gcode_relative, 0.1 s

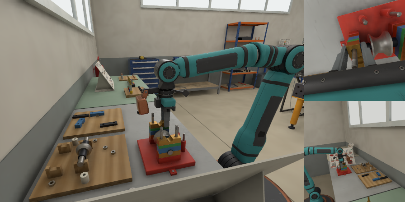R 461 -27 962, 0 0 -100, 1 100 0, 31. Base. Camera 667 551 1282, -23 -91 -34, -97 25 -1

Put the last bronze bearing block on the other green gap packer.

G91 G1 X0.0 Y0.0 Z0.0 A0.0 B0.0 C0.0 S42.8
